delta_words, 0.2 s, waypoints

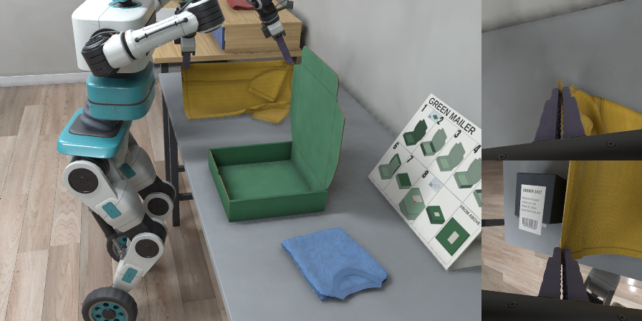R -178 666 1845, -8 87 48, 14 49 -86, 4. L 205 661 1916, 45 89 7, 16 0 -99, 5. Base. Camera 824, 2 50 87, 100 -3 0

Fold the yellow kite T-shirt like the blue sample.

R left 1 away 4 tipaway 1 open 2 L left 1 away 4 tipaway 0 open 2 B500500500
